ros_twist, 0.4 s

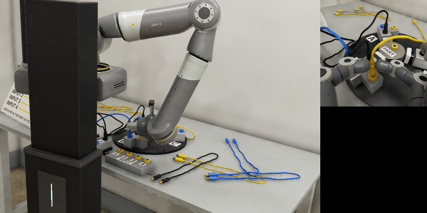R 274 -107 103, 73 61 -32, 62 -78 -7, 6, tips 0 -18 158, 30 93 177, 0 12 161, -30 93 177. Base. Camera -1023 -729 636, 88 38 -30, 41 -91 6

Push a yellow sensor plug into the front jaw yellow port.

twist: {linear: {x: 0.007, y: 0.004, z: -0.021}, angular: {x: 0.00, y: 0.00, z: 0.00}}
gripper: {position: 0.000}
thumb: {thumb_x: 0.000, thumb_y: -0.005, thumb_z: 0.003}
index: {index_x: 0.000, index_y: 0.000, index_z: 0.000}
middle: {middle_x: 0.000, middle_y: 0.005, middle_z: 0.005}
ring: {ring_x: 0.000, ring_y: 0.000, ring_z: 0.000}
cmd_vel: {linear: {x: 0.000, y: 0.000}, angular: {z: 0.000}}
